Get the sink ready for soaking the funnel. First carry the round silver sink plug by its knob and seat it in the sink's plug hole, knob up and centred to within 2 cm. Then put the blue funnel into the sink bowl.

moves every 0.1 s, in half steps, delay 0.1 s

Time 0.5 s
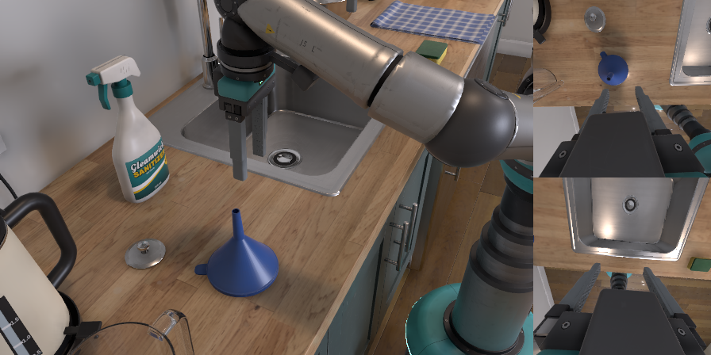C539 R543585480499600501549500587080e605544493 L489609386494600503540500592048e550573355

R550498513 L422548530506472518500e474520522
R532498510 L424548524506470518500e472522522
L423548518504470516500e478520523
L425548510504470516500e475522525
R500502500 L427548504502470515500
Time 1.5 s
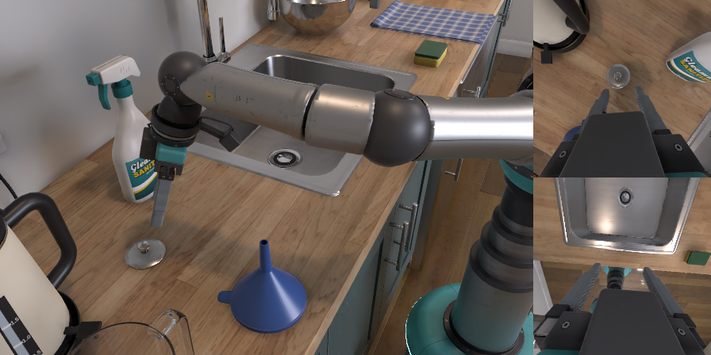C539 R552585483499600501549500587080e616541501 L451635391467594495485500599048e535584371

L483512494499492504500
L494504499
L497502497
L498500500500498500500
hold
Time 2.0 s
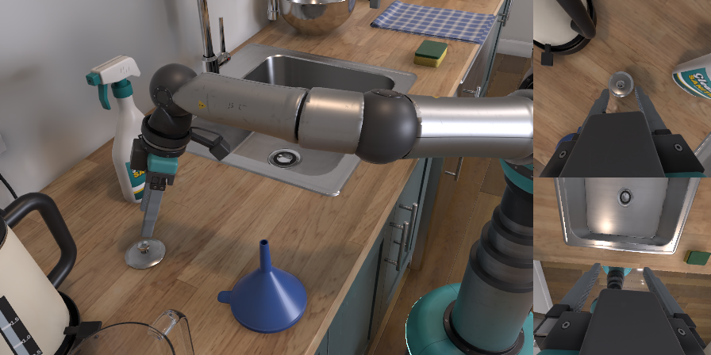C539 R552585483499600501549500587080e616541501 L447638389465594492479500598048e533586375

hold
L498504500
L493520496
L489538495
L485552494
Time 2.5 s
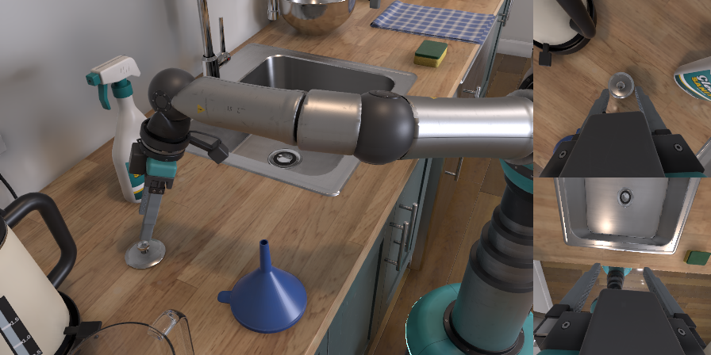C539 R552585483499600500549500587080e616541501 L447641389466594492478500598048e532587376

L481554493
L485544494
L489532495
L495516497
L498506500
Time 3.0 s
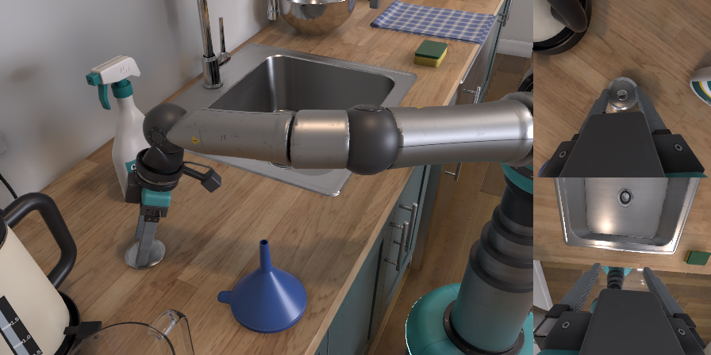C539 R552585483499600501549500587080e616541501 L443652387466594492478500598048e530594380

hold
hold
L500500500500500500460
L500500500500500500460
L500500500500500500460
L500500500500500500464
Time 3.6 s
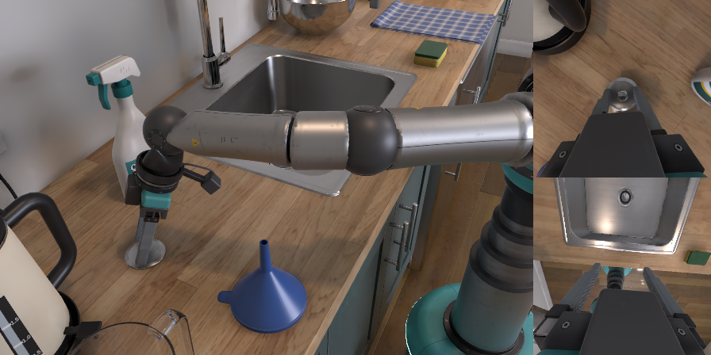C539 R552585483499600500549500587080e616541501 L443652387466594492478500598037e530594380

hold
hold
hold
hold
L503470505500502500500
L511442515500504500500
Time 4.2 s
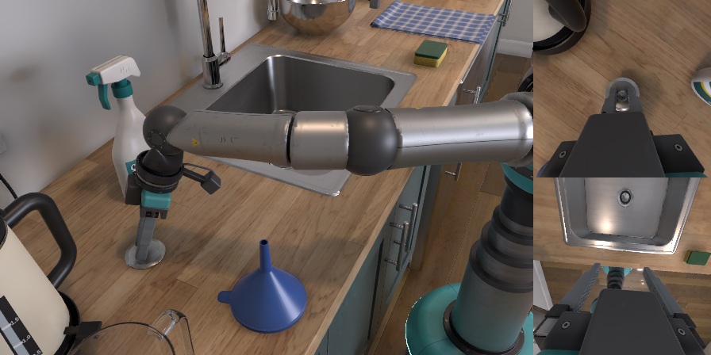C539 R552585483499600500549500587080e616541501 L443652387466594492478500598020e530594380

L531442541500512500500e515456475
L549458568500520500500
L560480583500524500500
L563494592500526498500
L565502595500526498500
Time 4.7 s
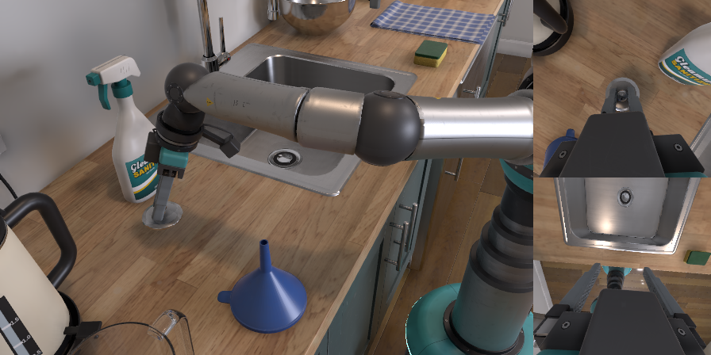C539 R552585483499600500549500587080e616541501 L452641401464593497492500600020e534586373

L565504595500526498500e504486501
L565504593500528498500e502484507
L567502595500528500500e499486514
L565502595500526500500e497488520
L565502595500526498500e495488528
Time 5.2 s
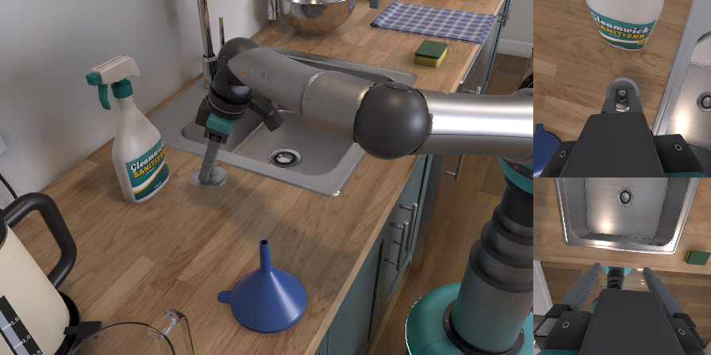C539 R552585483499600500549500587080e616541501 L469641427465593506517500599020e535582373

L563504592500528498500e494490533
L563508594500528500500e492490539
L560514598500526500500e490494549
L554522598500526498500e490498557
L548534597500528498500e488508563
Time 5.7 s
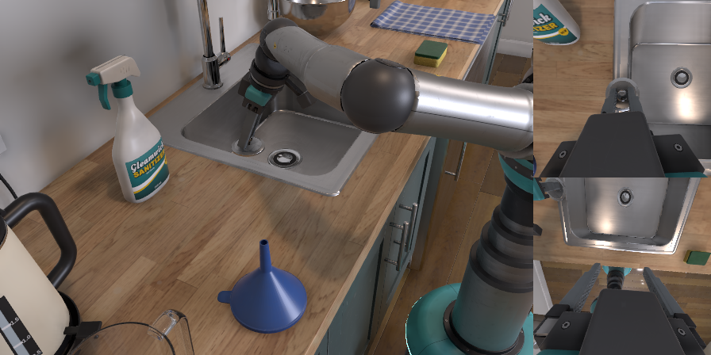C539 R552585483499600501549500587080e616541501 L485643453467593514541501591020e533579384

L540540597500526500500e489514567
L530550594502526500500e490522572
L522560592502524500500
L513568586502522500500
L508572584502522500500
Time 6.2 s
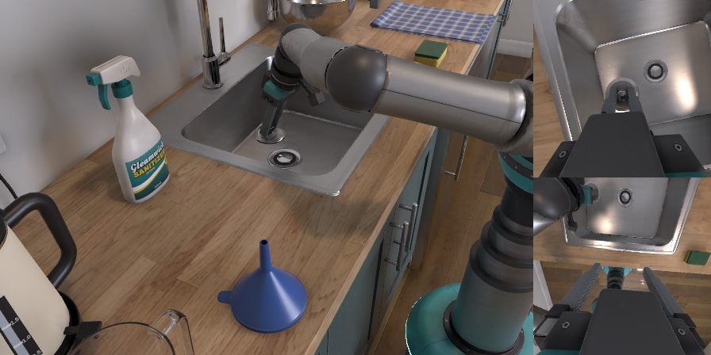C539 R552585483499600501549500587080e616541501 L495655479472594521562500579020e530584403

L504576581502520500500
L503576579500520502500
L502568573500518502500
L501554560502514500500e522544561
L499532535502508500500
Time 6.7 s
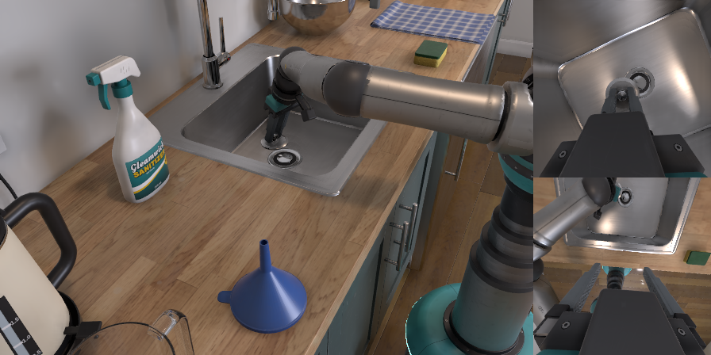C539 R552585483499600501549500587080e616541501 L497675501477594526575500566020e532600424

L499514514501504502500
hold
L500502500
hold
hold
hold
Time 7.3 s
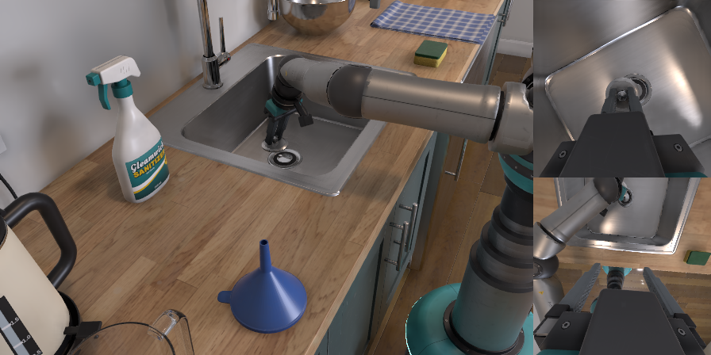C539 R552585483499600501549500587080e616541501 L496680505478593528578500563020e534604429

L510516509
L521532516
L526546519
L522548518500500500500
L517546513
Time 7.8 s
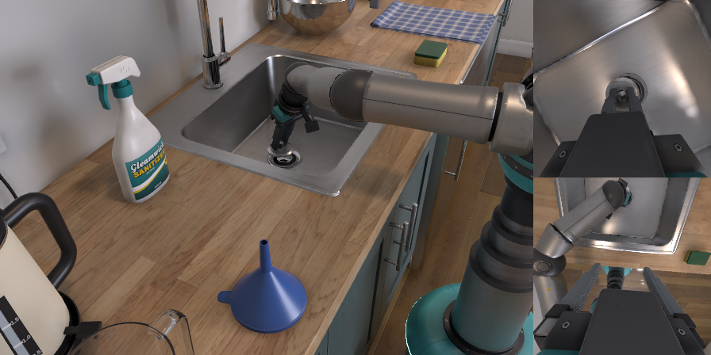C539 R552585483499600500549500587080e616541501 L501688509478594527578500563020e535607432

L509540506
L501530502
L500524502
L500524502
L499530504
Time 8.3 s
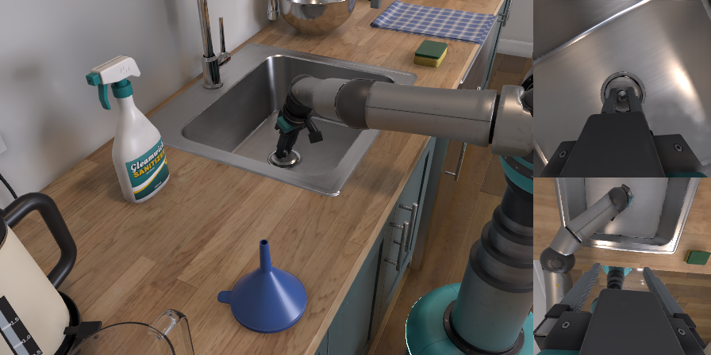C539 R553585483499600501549500587080e616541501 L502695510477593528578500563020e538613435

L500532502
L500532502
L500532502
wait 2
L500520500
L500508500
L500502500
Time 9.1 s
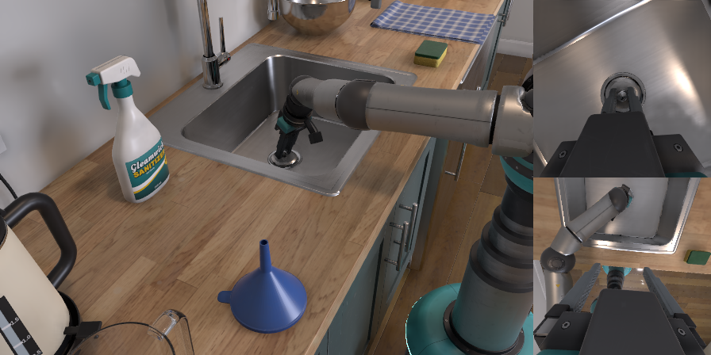C539 R553585483499600501549500587080e616541501 L502695510477593528578501563020e538614435

L500498500
hold
hold
hold
L500498500500500498529
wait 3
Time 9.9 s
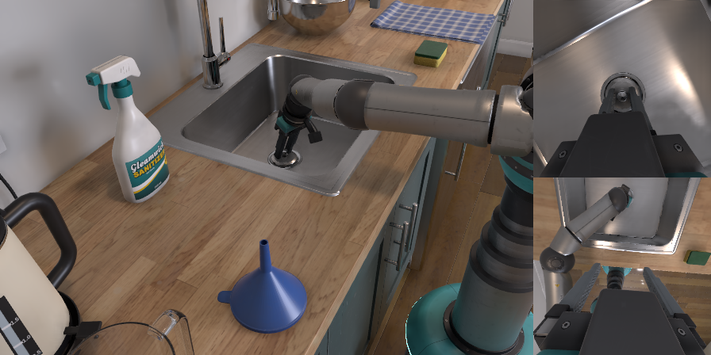C539 R552585483499600501549500587080e616541501 L502695510478593528578500563029e538614435

hold
hold
L500496498
L501470496e491474494
L498440491e485450486
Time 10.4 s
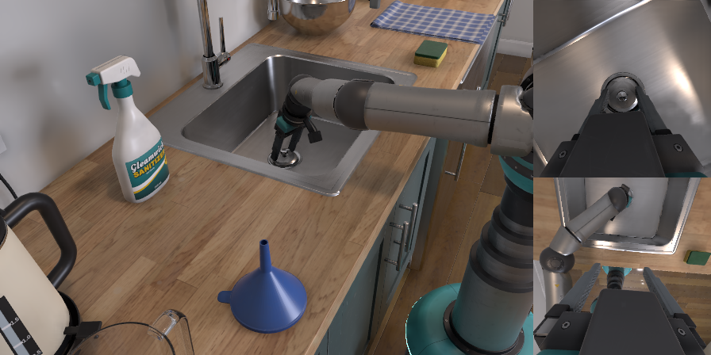C539 R552585483499600501549500587080e616541501 L502694510478593528578500563049e537613435

L492418475500498500500
L488408456498496500500
L484410440500494500500
L483416430500494500500
L482422423500494500500e485442422
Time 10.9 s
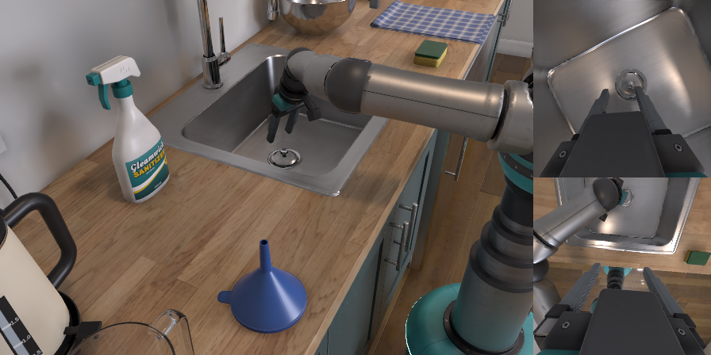C539 R552585483499600500549500587080e616541501 L500673501477593528576500565049e532597423

L481422421500492500500
L484426418500492500500
L487430414500490500500
L489434411500490500500
L492438407500490500500e514468413
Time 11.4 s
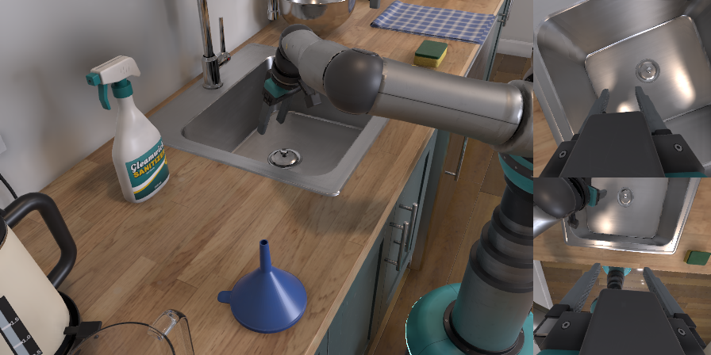C539 R552585483499600500549500587080e616541501 L496652480474593527571500570049e530584400

L495446404500490500500
L498450401500488500500
L501456397500488500500
L505460396500488502500
L508464395500488502500
